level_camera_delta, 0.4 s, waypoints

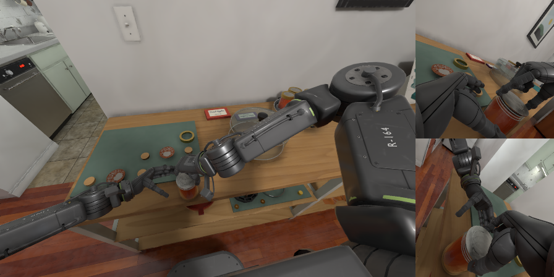R -68 415 228, -8 99 7, -91 -10 40, 42, tips 12 4 105, 13 79 106, 5 37 56, -8 35 49, -18 34 45. L -129 438 233, 95 29 -7, -7 0 -100, 81, tips 12 11 103, 18 -89 104, 3 -84 105, -10 -83 103, -24 -82 89. Base. Head -11 45. Camera 1277, 0 71 71, 100 0 0

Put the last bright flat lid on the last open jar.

R499499500t500499500m500500500r500499500l500500500 L500499501t500500500i500500500m500494500r500493499l501495498 B500501500
